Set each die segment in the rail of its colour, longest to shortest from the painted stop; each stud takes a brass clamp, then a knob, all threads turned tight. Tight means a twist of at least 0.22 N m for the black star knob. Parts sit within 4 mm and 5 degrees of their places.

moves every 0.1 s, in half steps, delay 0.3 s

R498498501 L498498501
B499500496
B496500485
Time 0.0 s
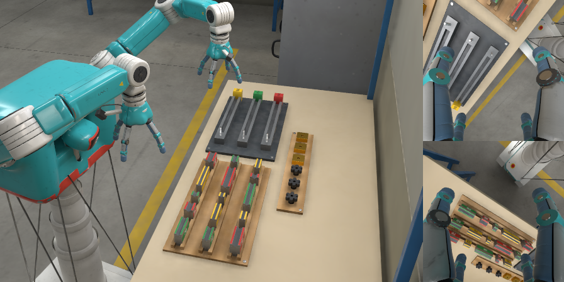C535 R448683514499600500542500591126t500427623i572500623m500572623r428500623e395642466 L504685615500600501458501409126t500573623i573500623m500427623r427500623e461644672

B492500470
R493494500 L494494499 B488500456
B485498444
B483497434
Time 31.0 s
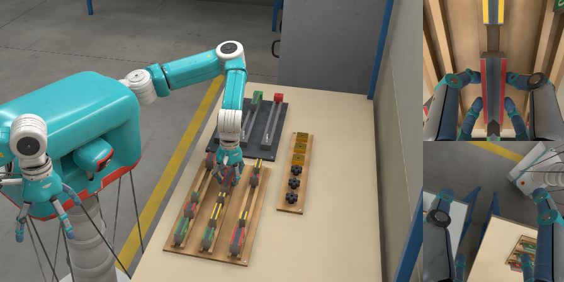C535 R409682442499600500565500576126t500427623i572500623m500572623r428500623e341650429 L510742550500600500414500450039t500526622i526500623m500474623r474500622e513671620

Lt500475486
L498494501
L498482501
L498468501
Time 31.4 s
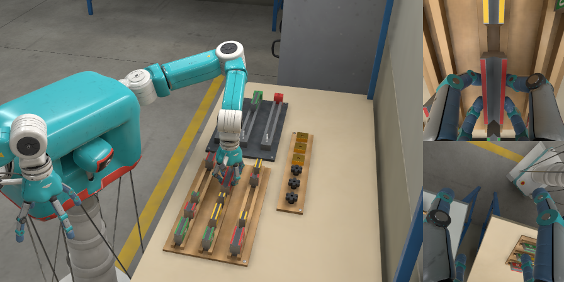C535 R409682442499600500565500576126t500427623i572500623m500572623r428500623e341650429 L510742550500600500414500450036t500525622i525500622m500475622r475500622e513671620

L500446500
L500426504
L509418525
L521428551
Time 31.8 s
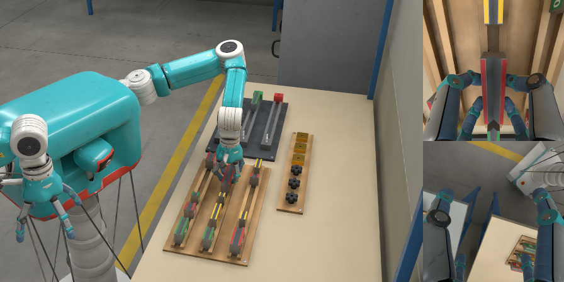C535 R409683442499600500565500576126t500427623i572500623m500572623r428500623e341650429 L510737550499600500414499450036t500525622i525500622m500475622r475500622e512669621

L531454575
L538476589
L541488597
L541492597
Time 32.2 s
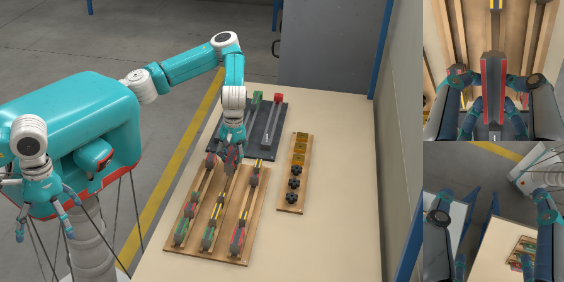C535 R409682442499600500565500576126t500427623i572500623m500572623r428500623e341650429 L515724560500600500414500450036t500525622i525500622m500475622r475500622e507665632

L540492596
L542492595
L543494596
L543494596
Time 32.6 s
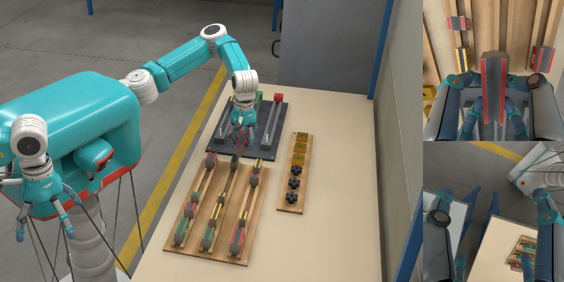C535 R409682442499600500565500576126t500427623i572500623m500572623r428500623e341650429 L524723581499600500414499450036t500525622i525500622m500475622r475500622e498665649

L540492596
L540492596
L540492596
L542492595
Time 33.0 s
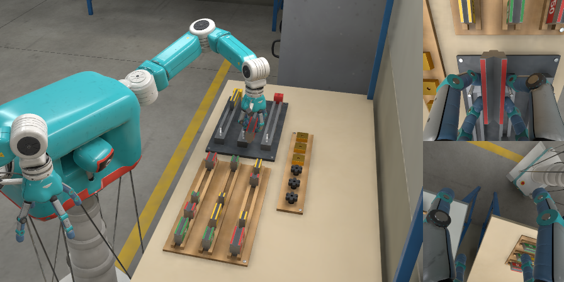C535 R409682442499600500565500576126t500427623i572500623m500572623r428500623e341650429 L534724602499600500414499450036t500525622i525500622m500475622r475500622e488665659

L542492595
L540492596
L541492597e495508508
L542492595
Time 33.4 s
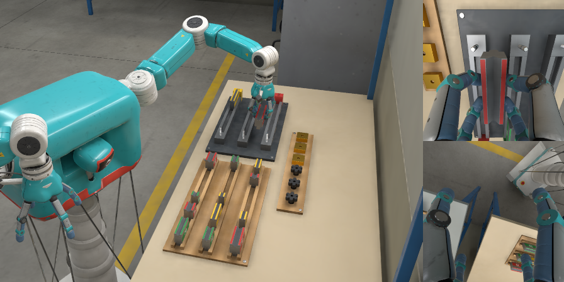C535 R409682442499600500565500576126t500427623i572500623m500572623r428500623e341650429 L543724624499600500414499450036t500525622i525500622m500475622r475500622e483664663

L540492593m499537475
L540496596m499537475
L541496590m499537475
L536504582m499537475
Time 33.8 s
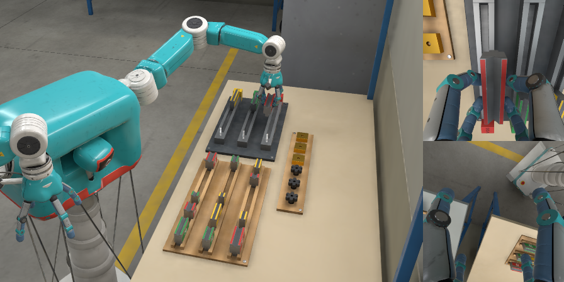C535 R409682442499600500565500576126t500427623i572500623m500572623r428500623e341650429 L553724645499600500414499449036t500525622i525500622m500475622r475500622e483665663

L523522554m498537475
L511536529m498537475
L504532510m498537475
L499520503m498537475
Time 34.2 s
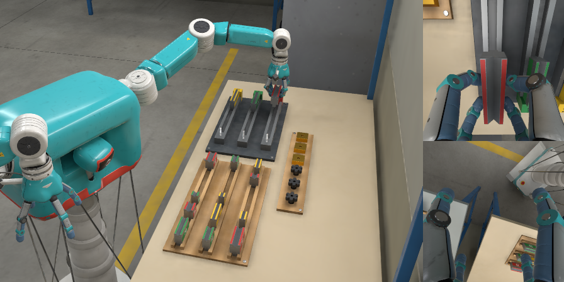C535 R409682442499600500565501576126t500427623i572500623m500572623r428500623e341650429 L560727662499600500414499450036t500525622i525500622m500475622r475500622e489667659

L497506499m498537475
Lm498537475
L497492499m498537475
Lm498537475
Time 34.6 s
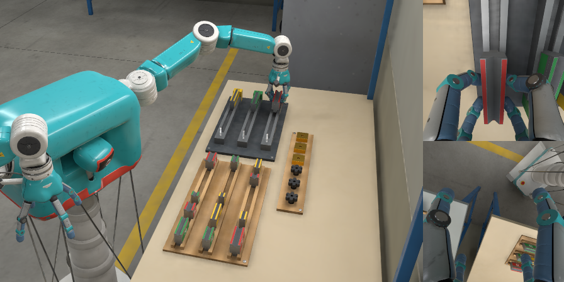C535 R409682442499600500565500576126t500427623i572500623m500572623r428500623e341650429 L561734664499600500414499450036t500525622i525500622m500475622r475500622e490668658

Lm498537475
Lm498537475
Lm498537475
L497490499m498537475
Lm498537475
Lm498537475
Lm498537475
Lm498537475
L498494501m498537475
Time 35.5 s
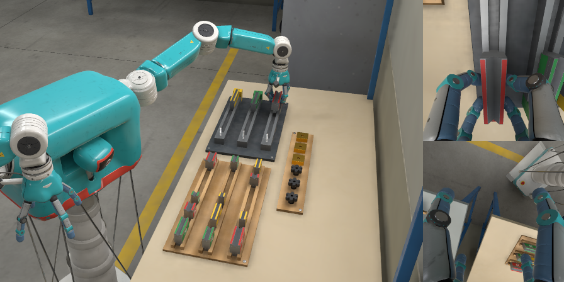C535 R409682442499600500565501576126t500427623i572500623m500572623r428500623e341650429 L561734663499600500414499450036t500525622i525500622m500475622r475500622e490668658

L498496504m498537475
L499500506501500497500m498537475
L498502504m498537475
L497502502m497537475
L498502501m497537475
